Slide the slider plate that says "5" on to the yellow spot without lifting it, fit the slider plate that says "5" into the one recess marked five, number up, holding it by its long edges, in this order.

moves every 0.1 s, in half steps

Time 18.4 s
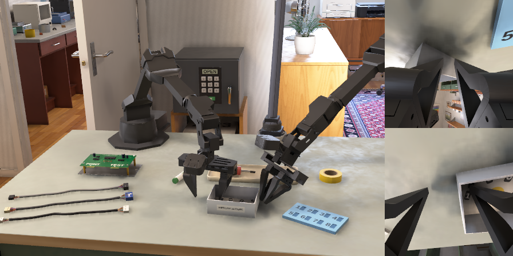C519 R506652537500600498595499468066 L538647524441576473542500409017

R515490484497500499500
R513470485494500496500
R513450485491500495500
R511442486
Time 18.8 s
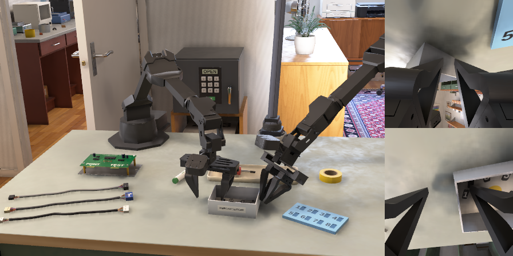C519 R507652536500600497595499468066 L538646524441576473542500409017

R509438487
R508442490
hold
R508450490
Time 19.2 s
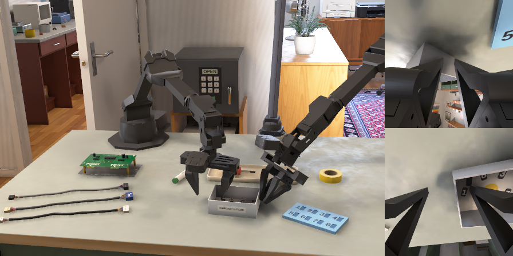C519 R507650536500600498595500468066 L538646524441576473542500409017

R508450488489500494500
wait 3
R507454492
hold
R506458493
